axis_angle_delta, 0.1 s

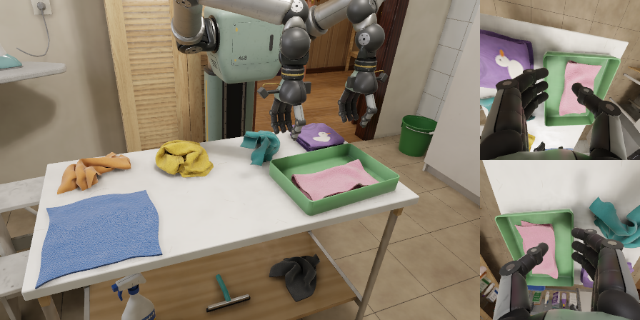R 589 -114 955, 8 0 -100, -100 -1 -8, 38, tips 0 -29 145, 23 27 147, 0 27 147, -23 27 147. L 593 124 957, 9 -1 -100, 100 2 9, 38, tips 0 29 145, 23 -27 147, 0 -27 146, -23 -27 147. Base. Camera 1324 -604 1374, -78 36 -51, 41 91 3

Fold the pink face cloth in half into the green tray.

right position: 0.4 0.2 -0.2; gripper: 3.8; thumb: 0.0 0.0 0.0; index: 0.0 -0.1 0.0; middle: 0.0 0.0 0.0; ring: 0.0 -0.1 0.0
left position: 0.0 0.0 0.0; gripper: 3.9; thumb: 0.0 -0.1 0.0; index: 0.0 0.0 0.0; middle: 0.0 0.0 0.0; ring: 0.0 0.1 0.0
base: 0.0 0.0 0.0
